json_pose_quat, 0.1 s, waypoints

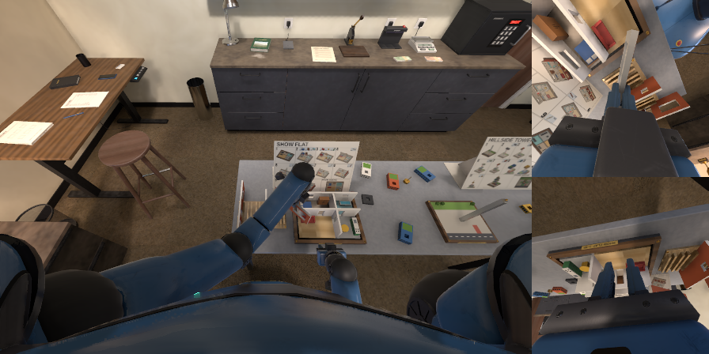R 299 -241 128, 50 -6 -87, 2 100 -5, 24. L 472 -122 205, 1 1 -100, -70 72 0, 7. Base. Head 0 56. Camera 101 0 951, 56 0 -83, 0 -100 0
{"right": {"position": [0.299, -0.241, 0.128], "rotation": [0.258, 0.005, 0.966, -0.029], "gripper": 0.024}, "left": {"position": [0.472, -0.122, 0.205], "rotation": [0.006, -0.375, 0.927, 0.003], "gripper": 0.007}, "base": [0.000, 0.000, 0.000], "head": [-0.001, 0.977]}

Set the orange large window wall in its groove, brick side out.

{"right": {"position": [0.300, -0.241, 0.129], "rotation": [0.257, 0.002, 0.966, -0.029]}, "left": {"position": [0.471, -0.123, 0.205], "rotation": [0.006, -0.335, 0.942, 0.003], "gripper": 0.000}, "head": [0.004, 0.978]}
